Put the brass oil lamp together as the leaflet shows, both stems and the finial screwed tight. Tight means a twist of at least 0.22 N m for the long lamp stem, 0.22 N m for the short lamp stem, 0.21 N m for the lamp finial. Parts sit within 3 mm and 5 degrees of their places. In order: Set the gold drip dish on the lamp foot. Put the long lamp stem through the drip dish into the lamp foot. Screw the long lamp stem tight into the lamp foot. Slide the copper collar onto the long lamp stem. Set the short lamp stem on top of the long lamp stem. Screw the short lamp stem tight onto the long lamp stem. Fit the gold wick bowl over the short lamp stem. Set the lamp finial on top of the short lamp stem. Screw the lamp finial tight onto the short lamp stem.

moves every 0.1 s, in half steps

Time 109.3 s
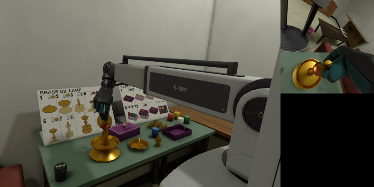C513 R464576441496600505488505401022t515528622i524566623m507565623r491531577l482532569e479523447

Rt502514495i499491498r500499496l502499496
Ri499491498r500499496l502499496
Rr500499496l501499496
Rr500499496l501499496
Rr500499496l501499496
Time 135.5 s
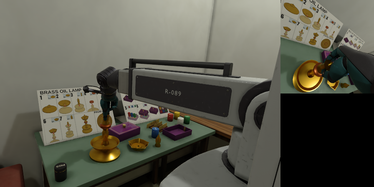C513 R464577441501600499488501599020t515530621i523565622m506564622r492530574l483531566e489525398

R502498504500512500500r500499496l502500496
R502500504500518500500r500499496l501499496
R502500502500522500500r500499496l500499496
R502500502500522500500
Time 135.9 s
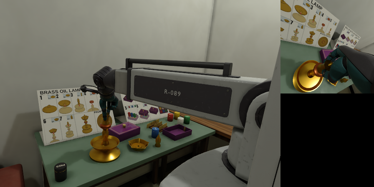C513 R463577441501600499501501600019t513530621i524564623m506565622r492529570l483530560e486525398

R502500502500522500500t505525490r500499496l500500497
R504498502500522500500t506525489i498489497r500499496
R504498502500522500500
R504500504500522500500t508525489r500500496l500501499
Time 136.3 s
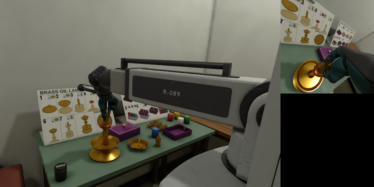C513 R463577441501600499516501599019t511530621i524563622m507565622r492528567l483530558e482525398

R504500502500524500500
R504498502500524500500
R504498502500522500500t510525489m499487495r500501497
R504498502500522500500
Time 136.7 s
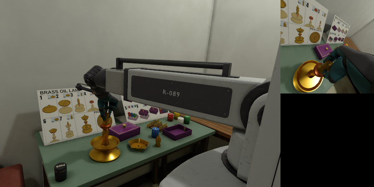C513 R463577442501600499531501595019t511530621i524563622m507565622r492529564l483531557e478525399

R504498502500524500500
R504498502500524500500t512526489
R504498502500524500500
R504498502500518502500
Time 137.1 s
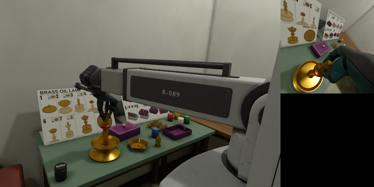C513 R463577442501600499546500589019t510530621i524563622m507565622r492529564l483531556e473525400

R504498502500510502500
Rt514526489i497489497
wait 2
Rt508514496i499494499m499494498r500500499
Rt499500500i500499500m500501500r499500500l500500499
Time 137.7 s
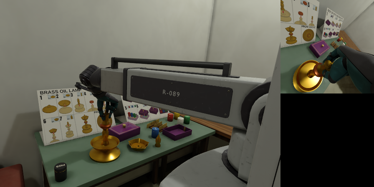C513 R464577442500600499547501588020t511529621i524565623m506565622r492529564l483531556e473525400

Rt499500500i500499500r499500500l500500499
Rt500500499i500500499r500500499l500500501
Rt501500500m500501500r501500500l500500501
Rt501499500i500501500m500502500
